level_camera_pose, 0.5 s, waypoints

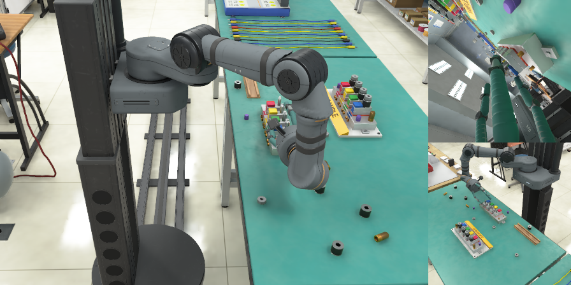R 224 663 1047, -3 15 99, -1 99 -15, 78. Base. Camera 759, 2 58 81, 100 -3 0
R556666512497515599499599485078 B500500500

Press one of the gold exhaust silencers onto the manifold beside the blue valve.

R556659512497515599499599485078
